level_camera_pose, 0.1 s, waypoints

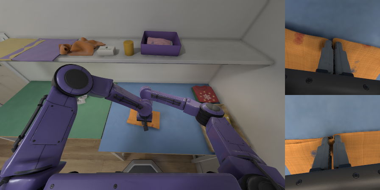R 21 647 387, 0 100 0, 99 0 -12, 11. L 13 647 284, 0 100 1, -99 0 12, 7. Base. Head 0 50. Camera 662, 0 77 64, 100 0 0
R505662347500600500599500488011 L503662321500600501401500512007 B500500500 E500500

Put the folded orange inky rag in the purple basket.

R506653345500600500599500487005 L502653319500600500401500513007 B501500500 E501497
